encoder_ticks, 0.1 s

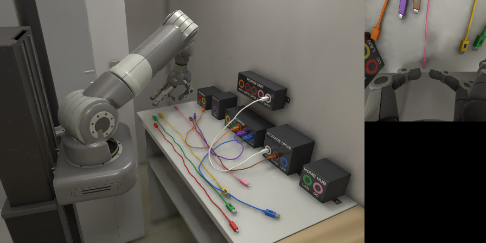R joints -31 62 44 69 -52 64 -132, 438 614 55, -7 19 -98, -99 -14 4, 17, tips 0 -21 158, 30 125 157, 0 19 160, -30 119 162. Torso joints 703. Camera 123 -699 648, 22 85 -47, 97 -25 0
1693,2749,2546,2838,1458,2779,541,17,0,-21,158,30,125,157,0,19,160,-30,119,162,703

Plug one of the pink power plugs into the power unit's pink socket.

1694,2752,2545,2841,1458,2773,544,16,0,-21,158,30,125,156,0,19,160,-30,124,157,703
